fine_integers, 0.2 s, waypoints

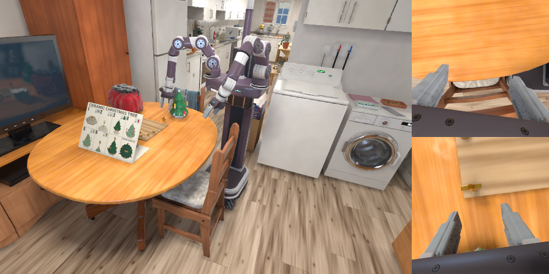R 288 -469 136, 36 3 -93, 14 -99 2, 62. L 486 32 285, 2 -44 -90, -99 14 -9, 94. Base. Camera 1571 571 822, -77 -40 -50, -49 87 6
28799,-46896,13631,-30771,-2284,-5730,6200,48611,3156,28506,18249,-21429,5186,9400,0,0,0

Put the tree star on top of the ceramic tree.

30817,-45023,11819,-30434,-1574,-6478,6257,48606,3178,28505,18241,-21425,5183,9400,4,-4,1
